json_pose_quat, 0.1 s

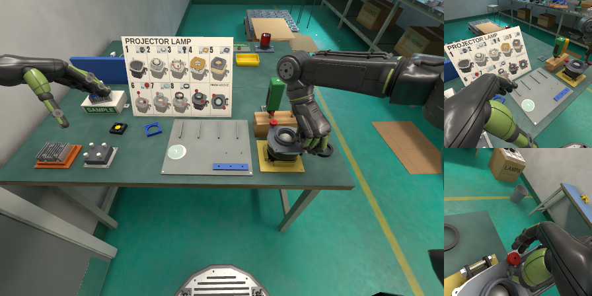R 462 -254 122, -1 -1 -100, -83 -55 1, 30, tips 15 24 124, 24 69 125, 7 70 126, -10 40 66, -21 39 60. L 440 293 287, -21 -54 -82, -93 36 1, 96, tips 15 12 123, 21 -106 124, 4 -106 125, -13 -107 122, -28 -104 102. Base. Head -1 51. Camera 99 0 554, 63 -1 -78, -2 -100 0
{"right": {"position": [0.462, -0.254, 0.122], "rotation": [0.006, 0.882, -0.472, 0.000], "gripper": 0.030, "thumb": [0.015, 0.024, 0.124], "index": [0.024, 0.069, 0.125], "middle": [0.007, 0.070, 0.126], "ring": [-0.010, 0.040, 0.066], "little": [-0.021, 0.039, 0.060]}, "left": {"position": [0.440, 0.293, 0.287], "rotation": [0.252, 0.540, -0.786, 0.168], "gripper": 0.096, "thumb": [0.015, 0.012, 0.123], "index": [0.021, -0.106, 0.124], "middle": [0.004, -0.106, 0.125], "ring": [-0.013, -0.107, 0.122], "little": [-0.028, -0.104, 0.102]}, "base": [0.000, 0.000, 0.000], "head": [-0.015, 0.887]}

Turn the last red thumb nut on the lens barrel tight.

{"right": {"position": [0.462, -0.254, 0.123], "rotation": [0.006, 0.880, -0.475, 0.000], "gripper": 0.022, "thumb": [0.015, 0.028, 0.124], "index": [0.024, 0.064, 0.125], "middle": [0.007, 0.064, 0.126], "ring": [-0.010, 0.041, 0.066]}}
